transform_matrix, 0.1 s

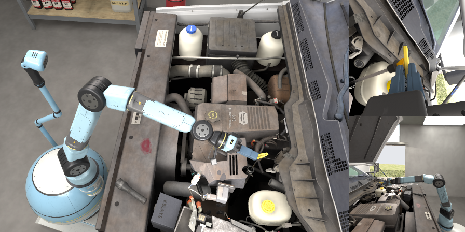R 997 104 1346, 97 -10 -22, 18 -31 93, 7. Camera 842 -426 2322, -16 53 -83, 96 29 0
matrix: 0.159 0.177 0.971 0.997 0.946 -0.309 -0.098 0.104 0.283 0.934 -0.216 1.346; gripper: 0.007

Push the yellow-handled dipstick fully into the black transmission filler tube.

matrix: 0.164 0.196 0.967 0.997 0.952 -0.287 -0.104 0.104 0.257 0.938 -0.234 1.299; gripper: 0.006
